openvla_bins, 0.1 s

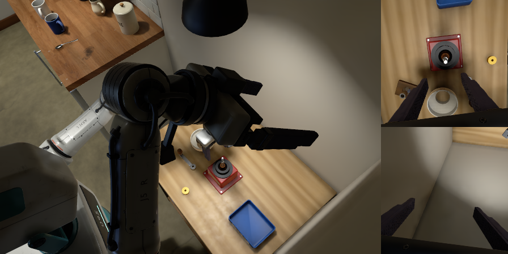R 147 -27 458, 80 5 60, -44 -63 64, 128. L 96 87 1028, 10 51 86, -77 58 -25, 72. Base. Camera 1092, -10 -51 -85

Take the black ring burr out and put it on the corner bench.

128 128 128 128 128 128 255 134 141 131 128 128 128 143 128 128 128
